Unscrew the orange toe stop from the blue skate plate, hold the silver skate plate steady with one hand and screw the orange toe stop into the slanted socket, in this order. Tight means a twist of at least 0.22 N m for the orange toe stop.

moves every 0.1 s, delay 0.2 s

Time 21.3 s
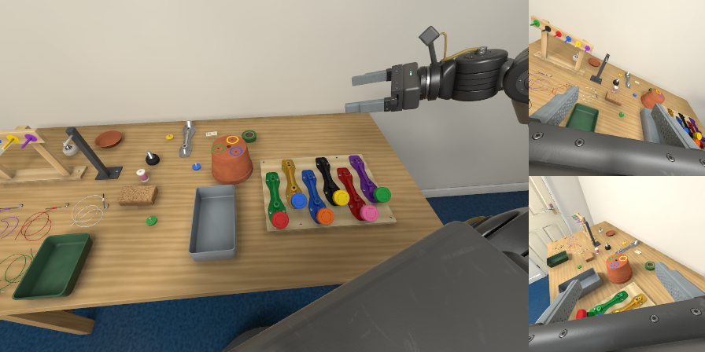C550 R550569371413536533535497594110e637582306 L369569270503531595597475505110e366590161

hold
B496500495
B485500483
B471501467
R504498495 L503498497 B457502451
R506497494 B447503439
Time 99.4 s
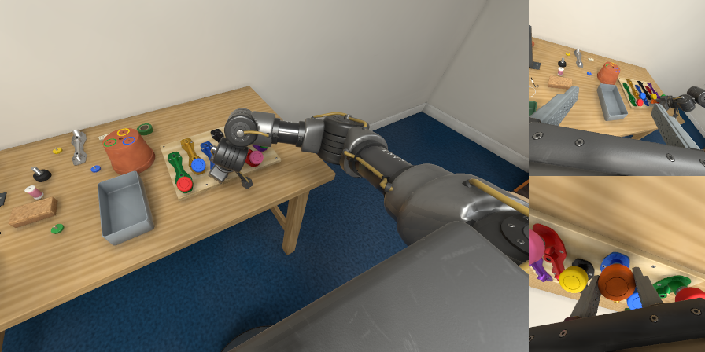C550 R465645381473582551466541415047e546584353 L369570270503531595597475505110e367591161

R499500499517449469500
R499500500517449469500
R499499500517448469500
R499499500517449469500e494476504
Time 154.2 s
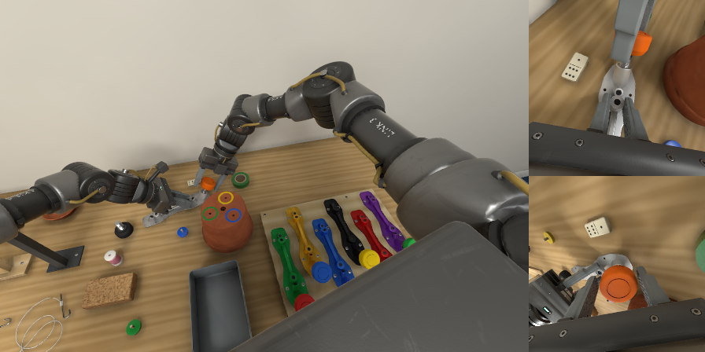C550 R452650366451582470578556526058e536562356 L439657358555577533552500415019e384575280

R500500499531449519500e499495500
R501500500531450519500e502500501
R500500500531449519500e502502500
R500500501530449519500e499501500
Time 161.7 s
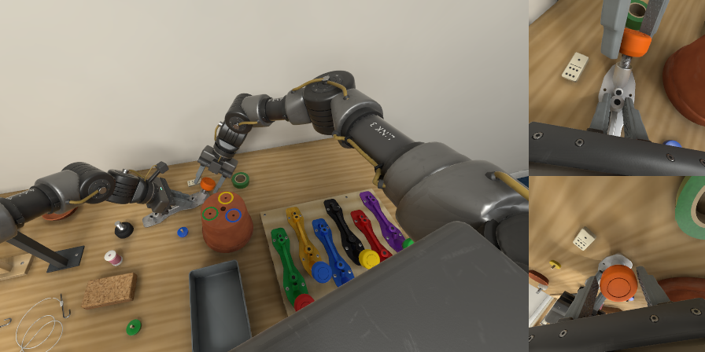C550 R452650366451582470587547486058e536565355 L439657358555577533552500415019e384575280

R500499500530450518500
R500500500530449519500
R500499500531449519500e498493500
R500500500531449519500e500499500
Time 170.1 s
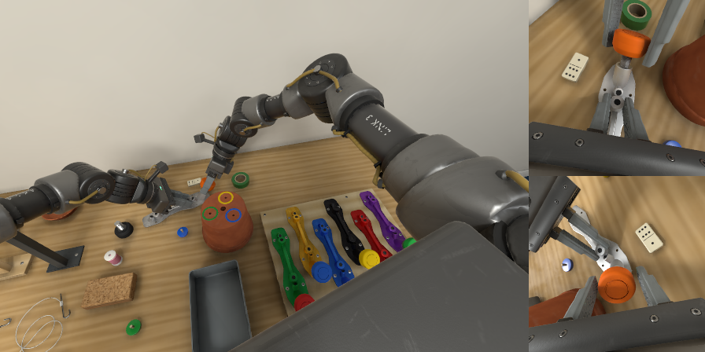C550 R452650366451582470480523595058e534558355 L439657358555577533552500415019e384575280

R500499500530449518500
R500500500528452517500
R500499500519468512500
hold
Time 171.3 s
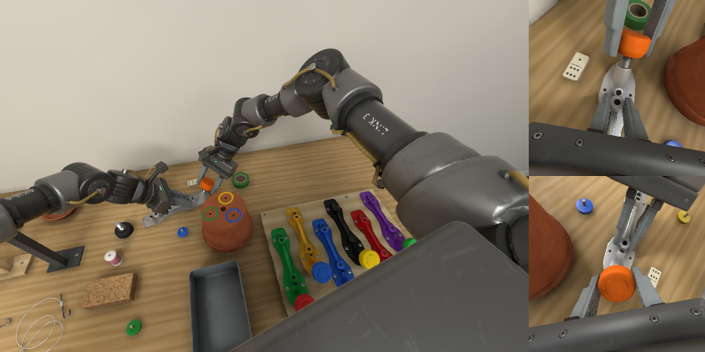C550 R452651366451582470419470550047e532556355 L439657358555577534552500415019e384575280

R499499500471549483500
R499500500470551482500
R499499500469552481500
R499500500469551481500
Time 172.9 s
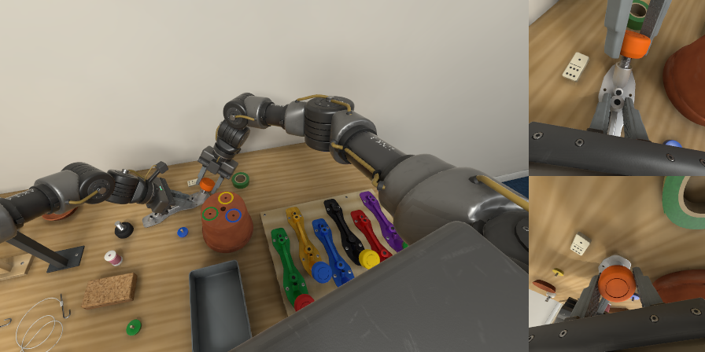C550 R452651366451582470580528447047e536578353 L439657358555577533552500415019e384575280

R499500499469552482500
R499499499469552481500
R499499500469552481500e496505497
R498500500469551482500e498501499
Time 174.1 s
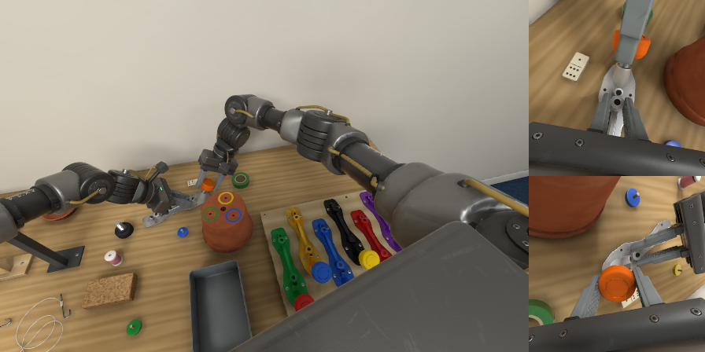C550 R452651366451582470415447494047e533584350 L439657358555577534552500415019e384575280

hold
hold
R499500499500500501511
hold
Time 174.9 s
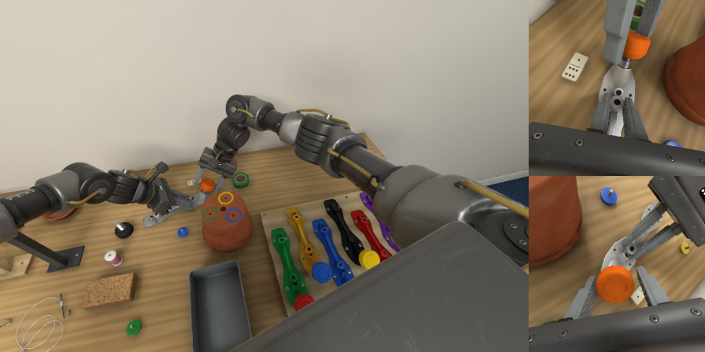C550 R452651366451582470413451509058e533585349 L439657358555577533552500415019e384575280

R501500500522464513500
R501500500529452517500
R500500499530449519500
R500499500531448519500
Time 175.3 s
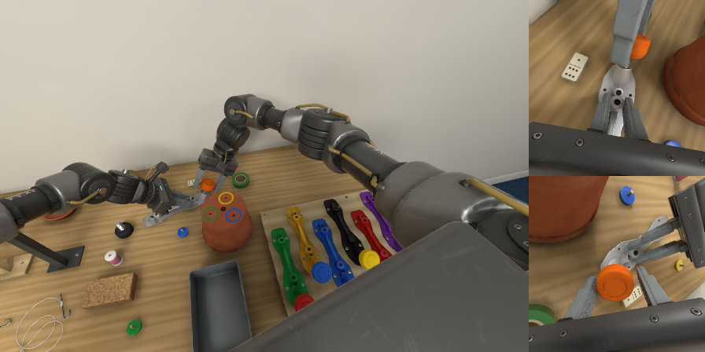C550 R452651366451582470422444473058e534582351 L439657358555577533552500415019e384575280

R501500500531449519500
R501500501531449518500
R500500500530450518500
R499499500530449518500
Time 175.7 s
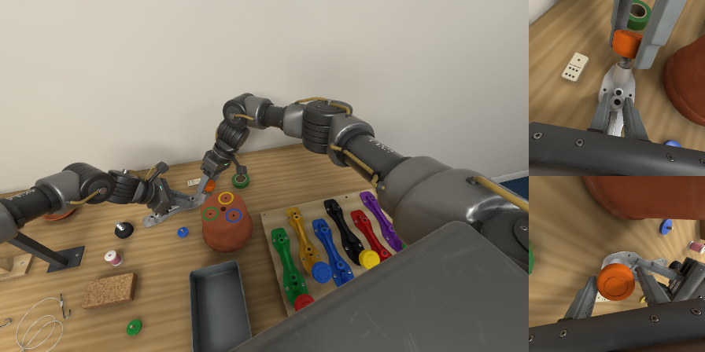C550 R452651366451582470477455414058e535578352 L439657358555577533552500415019e384575280

R500499500530449519500
R500500500531449519500
R500500500531450519500
R500500500531450519500e502483504
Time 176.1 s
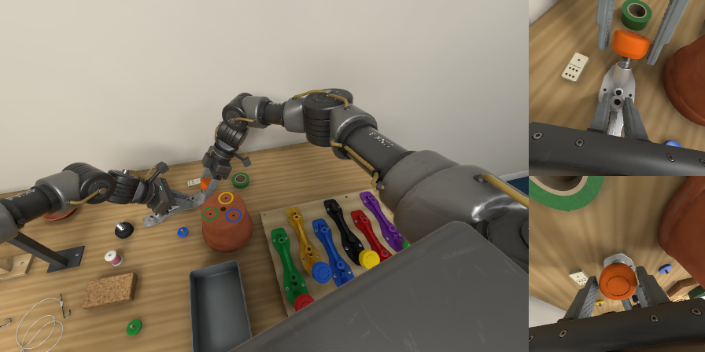C550 R452651366451582470547495412058e535573354 L439657358555577533552500415019e384575280

R500499500530449519500
R501499500531449518500
R500499500531450518500
R500500500531449519500
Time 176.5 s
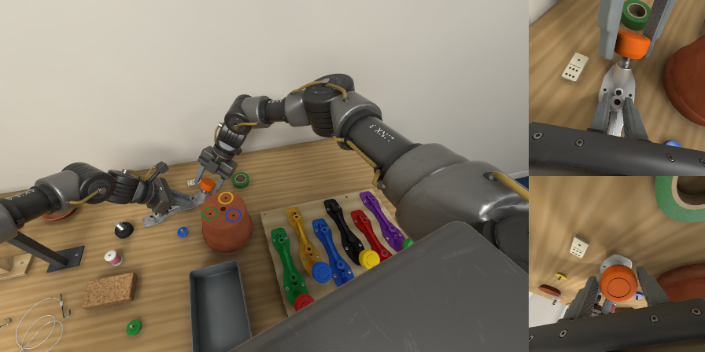C550 R452651366451582470587544477058e536565355 L439657358555577533552500415019e384575280

R500500500530449519500
R500500500530449519500
R500500499530450518500
R500499500531450518500e497492500
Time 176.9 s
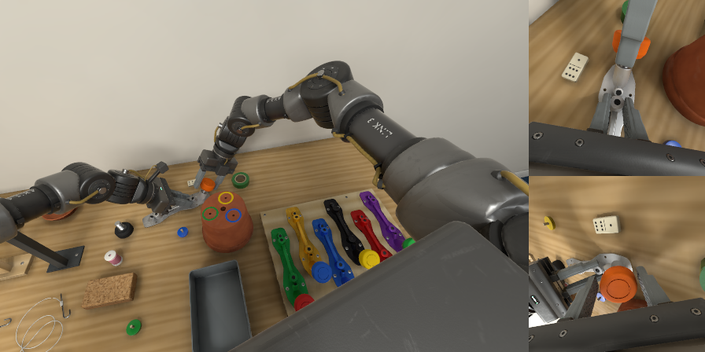C550 R452651366451582470569558545058e535562355 L439657358555577533552500415019e384575280

R500500500531449519500e500497499
R500500500530449519500e502502499
R501500500530449518500e501503500
R500500500530450518500e501501499
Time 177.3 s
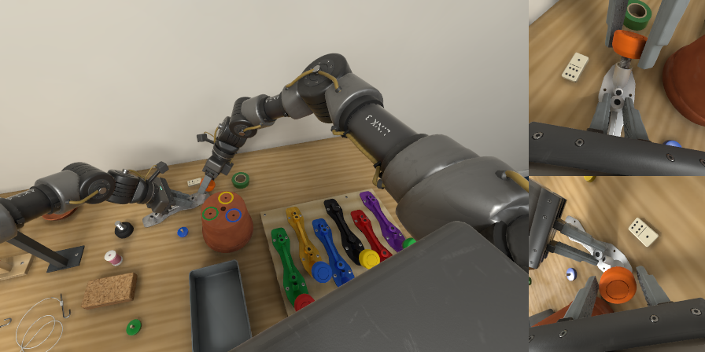C550 R452651366451582470506537593058e533558355 L439657358555577533552500415019e384575280

R500500500531449519500e500499500
R500500500531448519500e498498500
R500499500529452518500
R500499500519468512500
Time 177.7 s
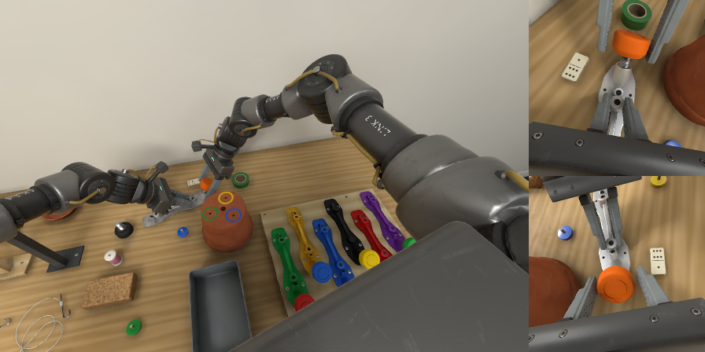C550 R452651366451582470440493580058e533559355 L439657358555577533552500415019e384575280

R500500500508486505500
hold
R500500499500500500485
hold
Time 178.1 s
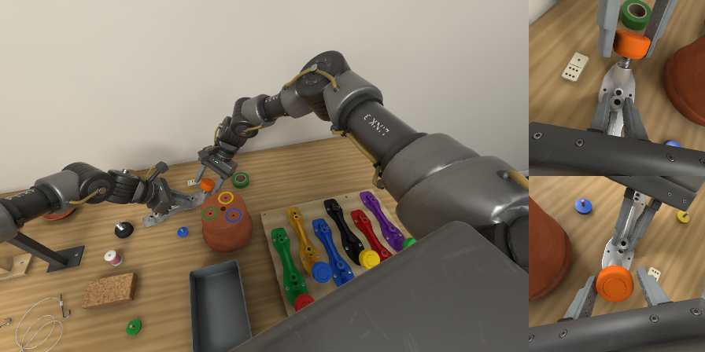C550 R452651366451582470418469549058e533557355 L439657358555577533552500415019e384575280

hold
hold
R499499500498503499500
R499499500489519493500
R499499500478537487500
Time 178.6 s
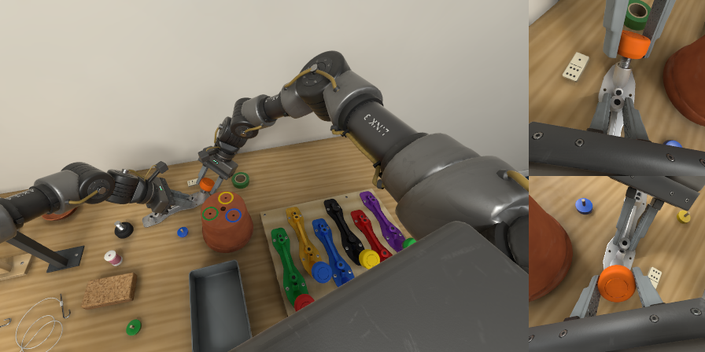C550 R452651366451582470418469549047e533557355 L439657358555577534552500415019e384575280

R500499500471549483500
R500499500469552481500
R500499500469552481500
R499499500469551482500
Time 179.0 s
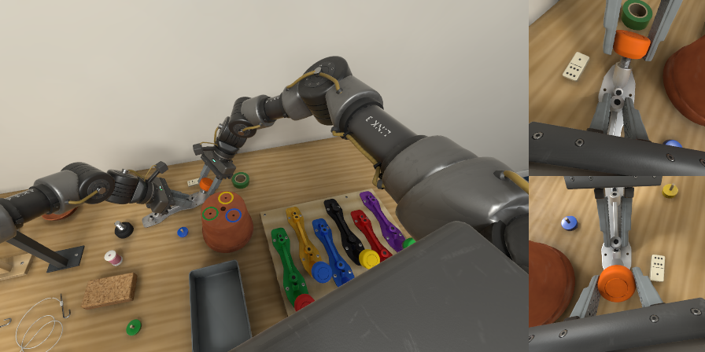C550 R452651366451582470442495581047e534560355 L439657358555577534552500415019e384575280

R499499500469552482500
R499499500469552481500
R499499500469552481500
R499499500469552482500
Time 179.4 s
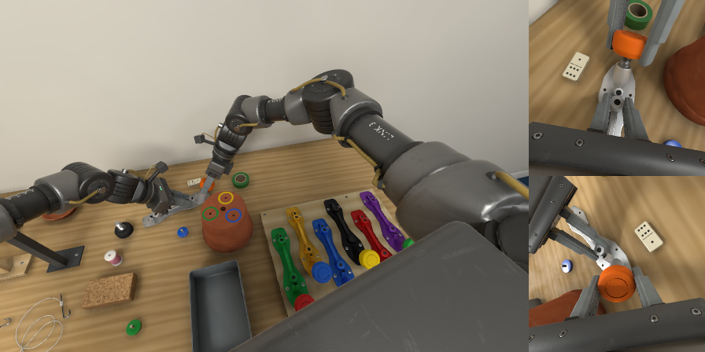C550 R452651366451582470518543588047e536567355 L439657358555577534552500415019e384575280

R500499500470551482500
R500499500469552482500
R500499500469551482500
R499499500469552482500
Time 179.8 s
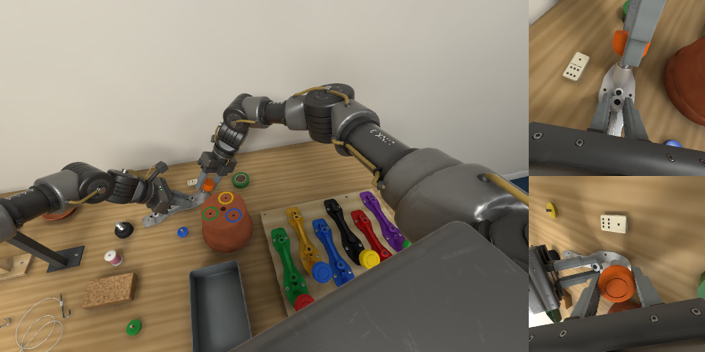C550 R452651366451582470575557533047e536573354 L439657358555577534552500415019e384575280

R499499500469552482500
R499499499469552482500
R499499500469551482500
R499499500469551482500
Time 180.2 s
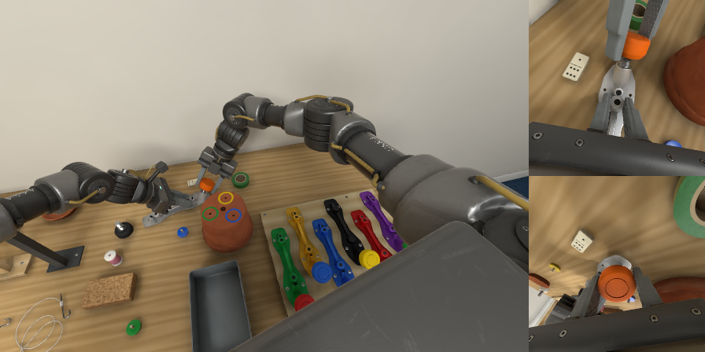C550 R452651366451582470583533455047e535579352 L439657358555577534552500415019e384575280

R499499500469551482500
R499499499469552482500e498507498
R499499499469552482500e500502500
R499499499469552481500
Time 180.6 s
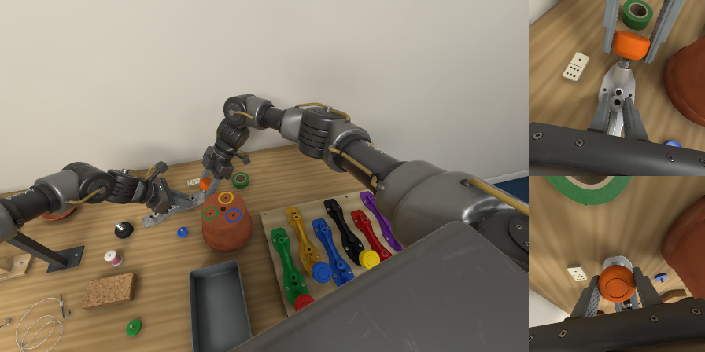C550 R452651366451582470537488408047e533582350 L439657358555577534552500415019e384575280

R499499500469552481500e499500499
R499499500469551482500e500500500
R499499500470551482500e501498502
R499499500470551482500
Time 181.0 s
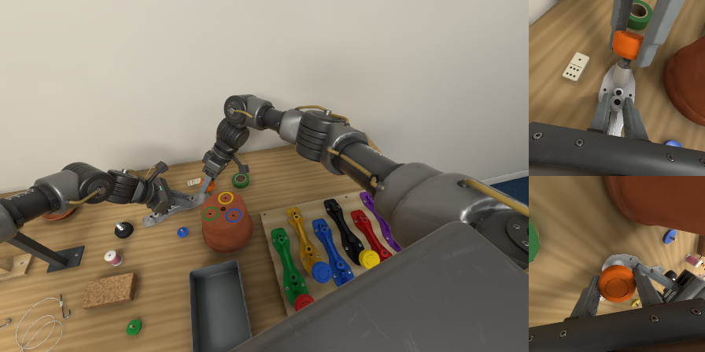C550 R452651366452582470474453416047e533583350 L439657358555577533552500415019e384575280

R499499500469552482500e500501500
R499500500471549483500
R499499500481532489500
R499499500492514495500
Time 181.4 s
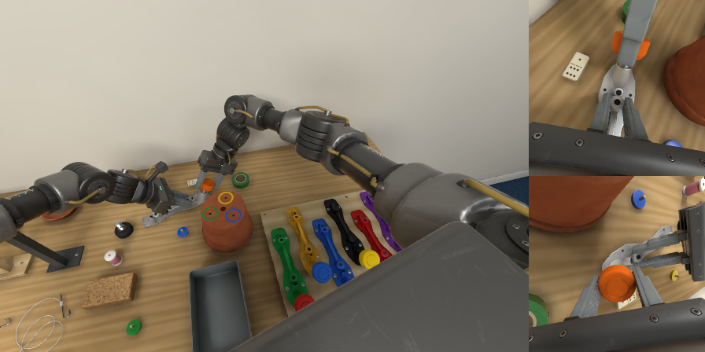C550 R452651366451582470417446486047e533583350 L439657358555577533552500415019e384575280

hold
hold
hold
R500500500500500501511
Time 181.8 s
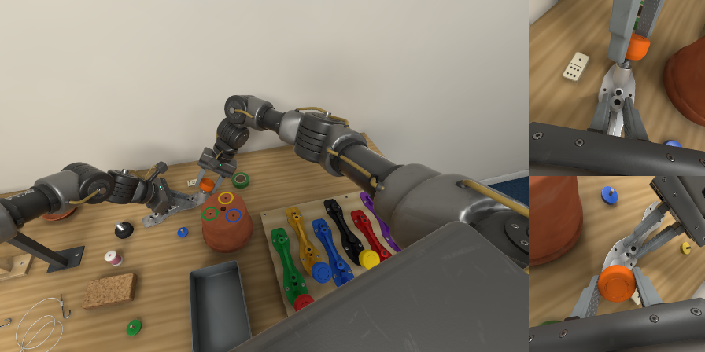C550 R452651366451582470413452509047e532584350 L439657358555577534552500415019e384575280

hold
hold
hold
R500500500507489503500
R500499500517471510500
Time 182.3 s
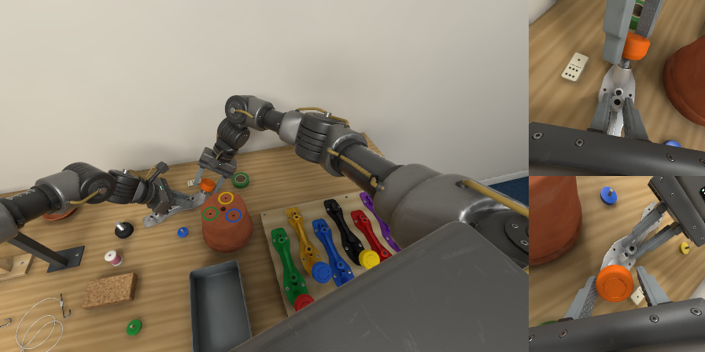C550 R452651366451582470413451509058e533584350 L439657358555577533552500415019e384575280

R500499500526456516500
R500499500530451518500
R500500500531449519500
R500500500531449519500e506487506
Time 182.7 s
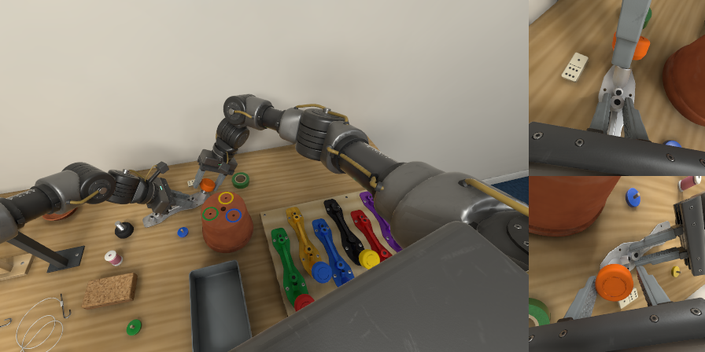C550 R452651366451582470432443455058e533581351 L439657358555577533552500415019e384575280

R501500500531449519500
R501500500530450518500
R500499500530450518500
R499499500531449519500
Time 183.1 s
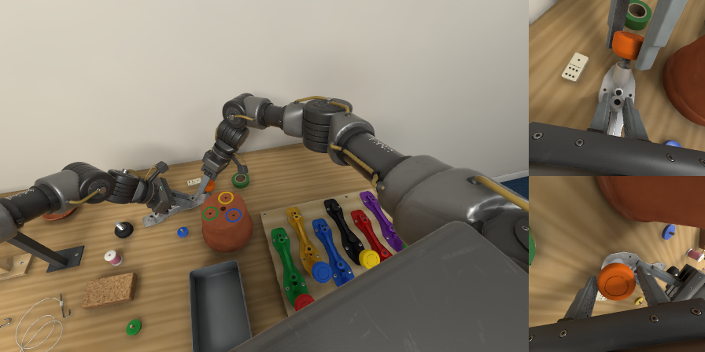C550 R452651366451582470485459410058e535577353 L439657358555577533552500415019e384575280

R500500499531449519500
R500500500531449519500
R501500500530450518500
R500499500530450518500e498482503
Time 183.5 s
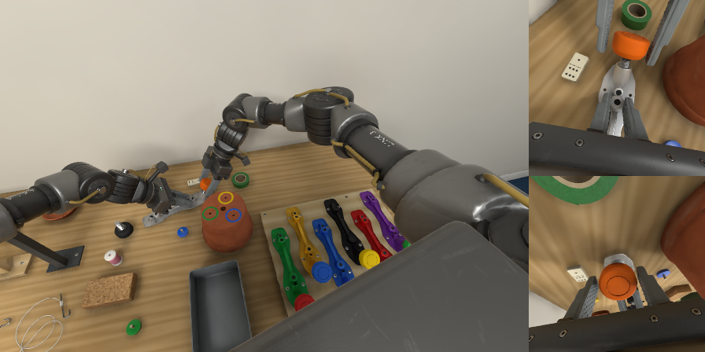C550 R452651366451582470561508421058e536571354 L439657358555577533552500415019e384575280

R500499500531449519500
R500499500531449519500
R501500500531449519500
R500500500531449519500
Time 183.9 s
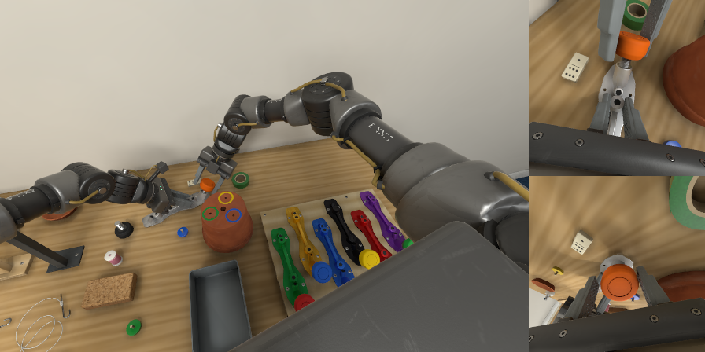C550 R452651366451582470587547486058e535565355 L439657358555577533552500415019e384575280

R500500500530450518500
R500500500531449518500
R500499500530449518500e496493499
R500500500530449519500
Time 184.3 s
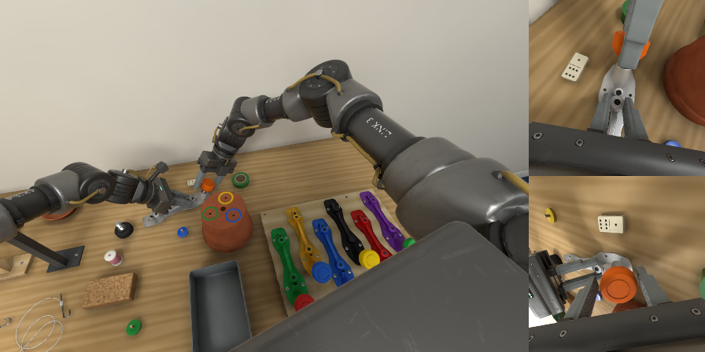C550 R452651366451582470563557553058e534561355 L439657358555577533552500415019e384575280

R500500500530449519500e501502500
R500500500531449519500e501500500
R500500500531449519500e501500500
R500499500530449519500e500498499
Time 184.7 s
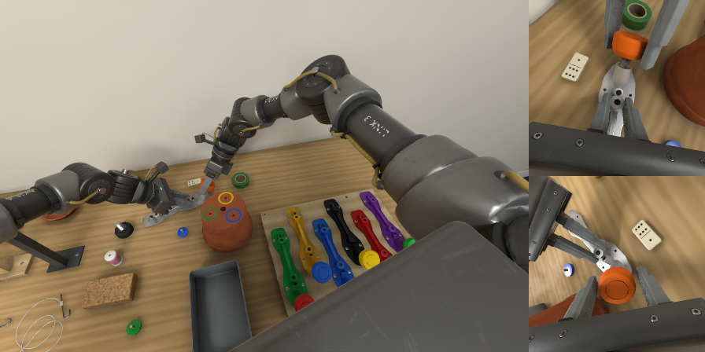C550 R452651366451582470488528595058e533559355 L439657358555577533552500415019e384575280

R500500499530449519500e499499500
R500500500531449519500
R500500500525460515500
R500499500514477508500
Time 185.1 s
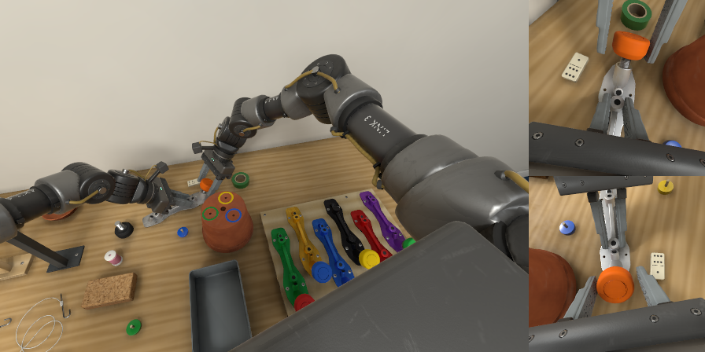C550 R452651366451582470434487574058e533559355 L439657358555577533552500415019e384575280

hold
hold
R500500500499501500485
hold
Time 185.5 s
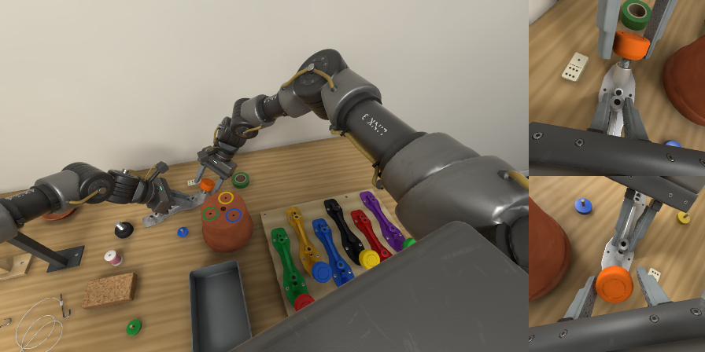C550 R452651366451582470418469548058e531556355 L439657358555577533552500415019e384575280

hold
R500499500
hold
hold
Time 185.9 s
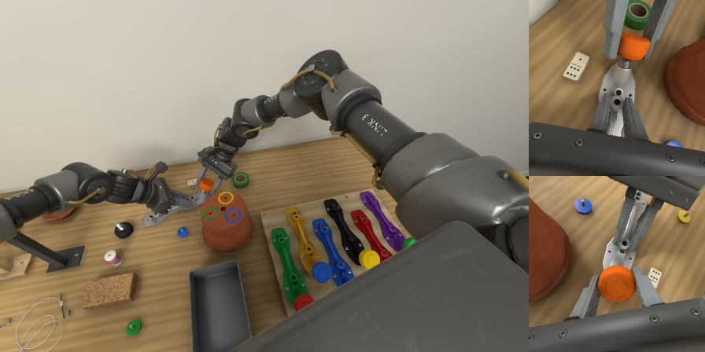C550 R452651366451582470418469549047e532557355 L439657358555577534552500415019e384575280

R499499500494510496500
R499499500483528490500
R499499500474544484500
R499499500471550482500
R499499500469552481500
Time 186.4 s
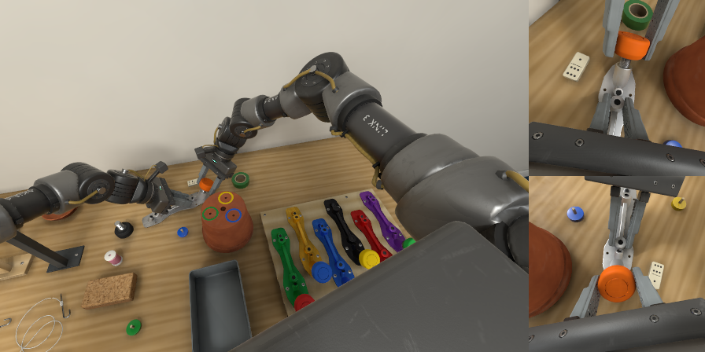C550 R452651366451582470430484569047e532558355 L439657358555577534553500415019e384575280

R499499500469552481500
R499499500469552481500
R499499500470551482500
R499499500469552482500
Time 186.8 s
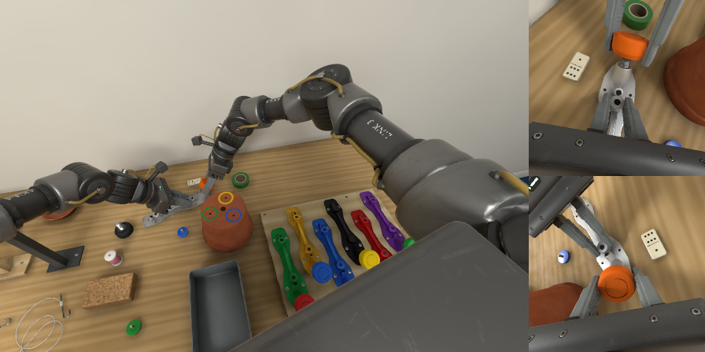C550 R452651366451582470491530595047e535563355 L439657358555577534553500415019e384575280

R499499499469552481500
R499499499469552482500
R499499499469552482500
R499499500469552482500
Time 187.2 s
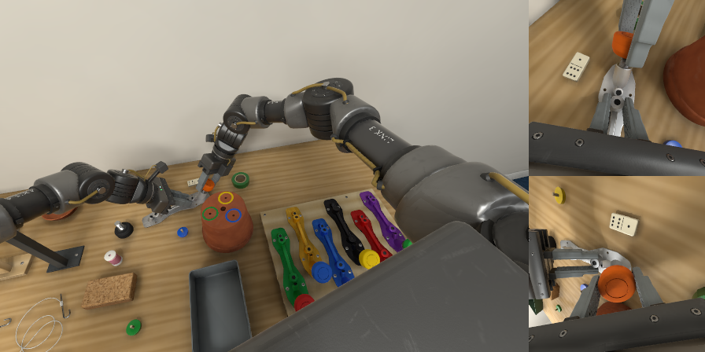C550 R452651366451582470564557551047e536570354 L439657358555577534552500415019e384575280

R499499500469552482500
R499499500469551482500
R499499499469551482500
R499499499469552482500
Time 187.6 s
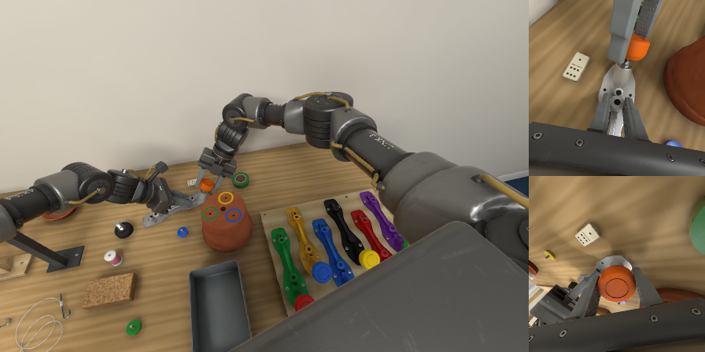C550 R452651366451582470587542474047e535576353 L439657358555577534552500415019e384575280

R499499499469552482500
R499499500469552482500
R498499500469551482500
R498499500469552481500e496506496
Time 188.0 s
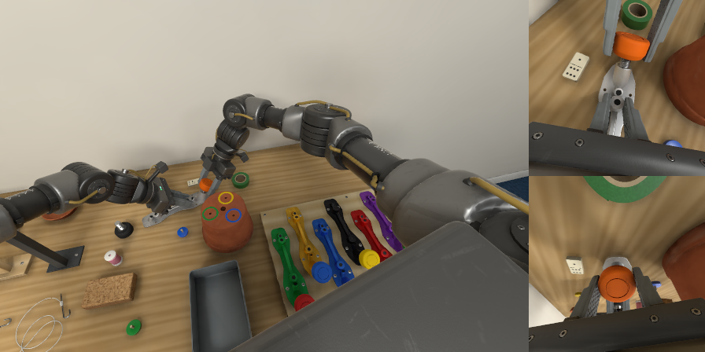C550 R452651366451582470559506419047e535580352 L439657358555577533552500415019e384575280

R498499499469553481500e498503498
R499499499470552482500e500503500
R499499499470551482500e500501500
R499500500469552482500e500500501
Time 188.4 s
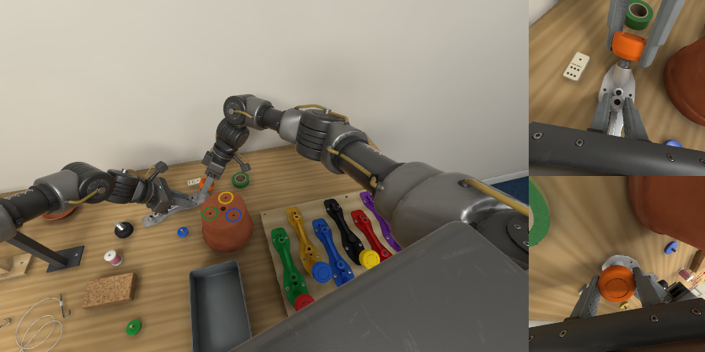C550 R452651366452582470483458411047e533583350 L439657358555577534552500415019e384575280

R499499500469552482500e500500501
R499499500469552481500
R498499500469552481500e498504497
R499499500475542485500
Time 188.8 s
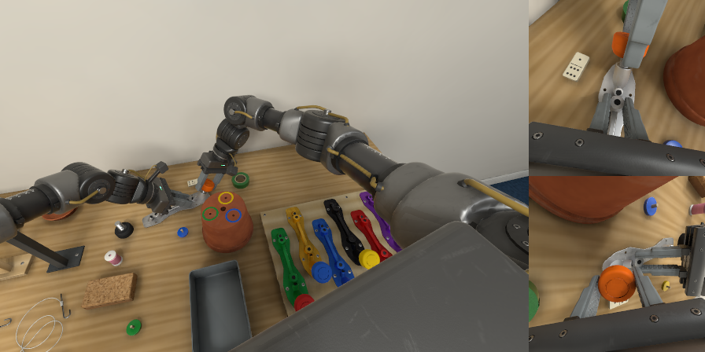C550 R452652365451582470425443466047e533583350 L439657358555577534552500415019e384575280

R499499500486524492500
hold
hold
hold
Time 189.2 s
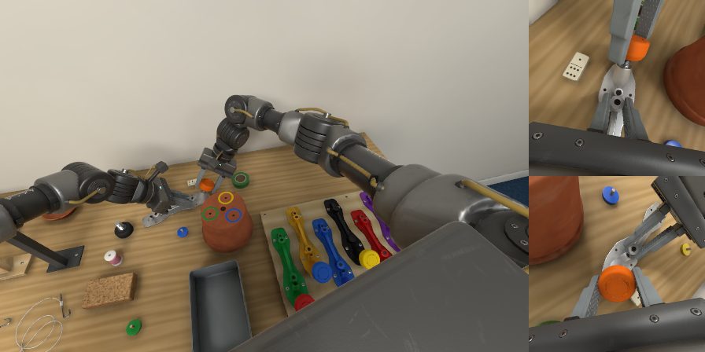C550 R452651365451582470413451509047e532584350 L439657358555577534552500415019e384575280

R499499500500500500511
hold
hold
hold
R500500500507490504500
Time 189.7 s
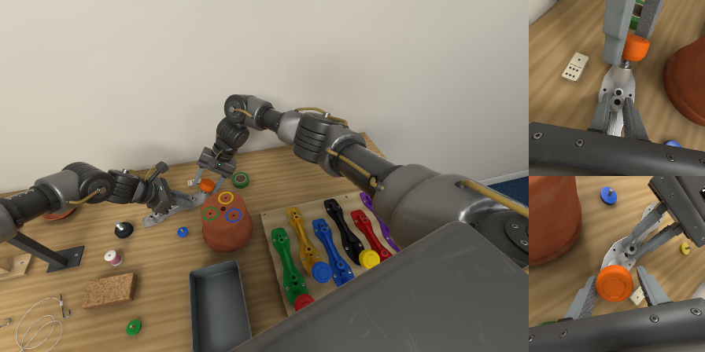C550 R452651366451582470413452509058e532584350 L439657358555577533552500415019e384575280

R500500500517472511500e506491505
R500500500526456516500
R501500500530450518500
R500500500531449519500
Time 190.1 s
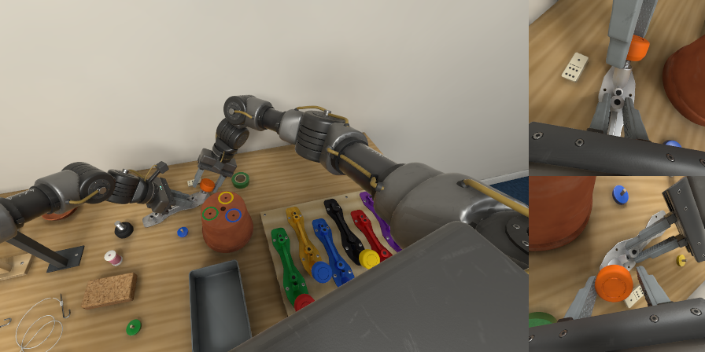C550 R452651366451582470422443473058e533581351 L439657358555577533552500415019e384575280

R501500500531449519500
R501499500530450518500
R500499500531449518500
R500500500531449519500
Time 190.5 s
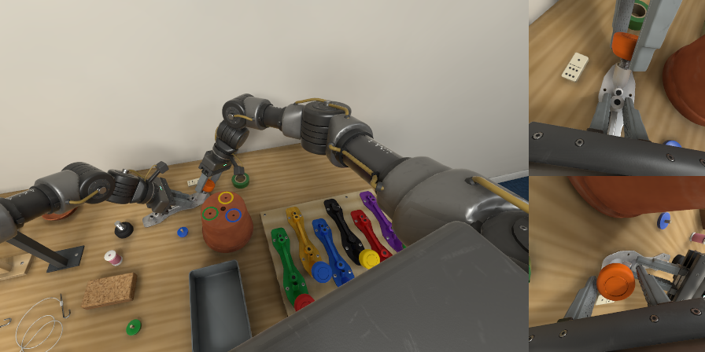C550 R452651366451582470476455414058e535577353 L439657358555577533552500415019e384575280

R500500500531449519500
R500500500530449519500
R500499500531449518500
R500500500531450518500
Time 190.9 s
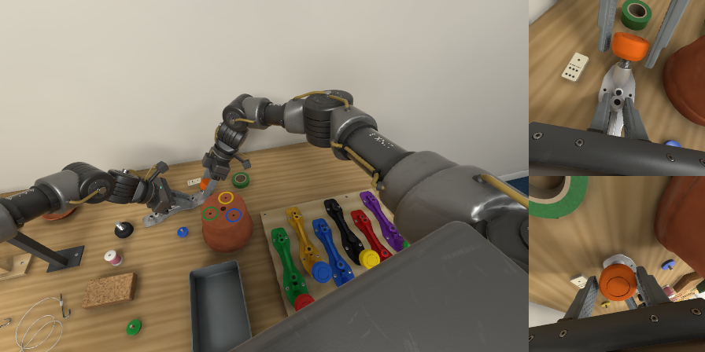C550 R452651366451582470547496412058e535572354 L439657358555577533552500415019e384575280

R500499500530450518500
R500500500530450518500
R500499499530449519500
R500500500530449519500e497484501
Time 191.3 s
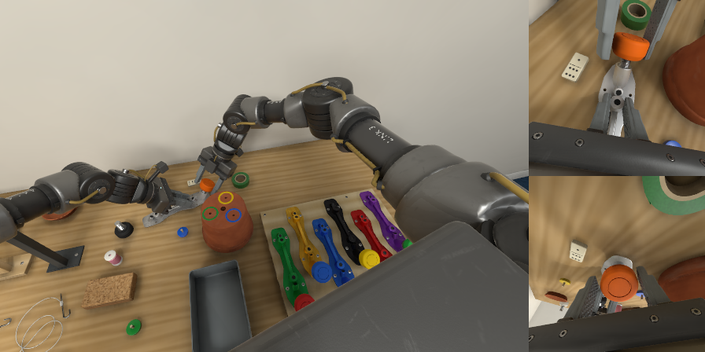C550 R452651366451582470586539467058e535567355 L439657358555577533552500415019e384575280

R500499500531449519500
R500500500531449519500
R500500500530450519500
R501500500531449519500e498492500
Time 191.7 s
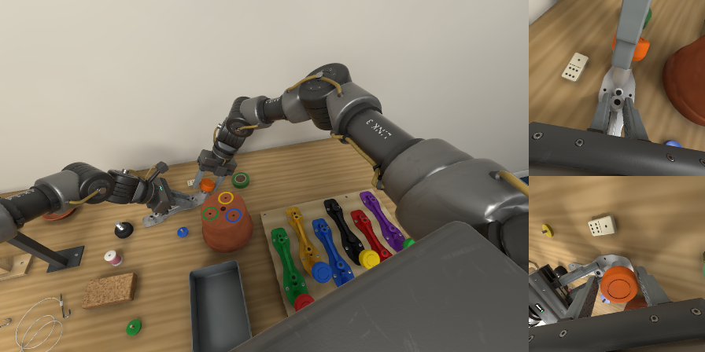C550 R452651366451582470569557544058e534561355 L439657358555577533552500415019e384575280

R500499500530450518500e498497500
R500500500531449518500e500500499
R500500500530450518500e499500500
R500500500530449519500e500501500
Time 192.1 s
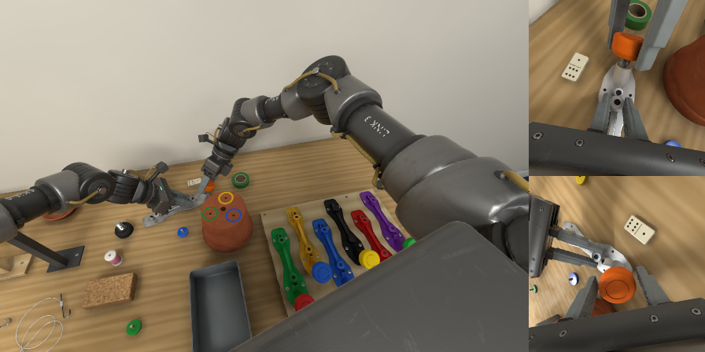C550 R452651366451582470507538592058e533559355 L439657358555577533552500415019e384575280

R500500500530449519500e500501500
R500500500530449519500e500502500
R500500500531449519500
R500499500524460515500
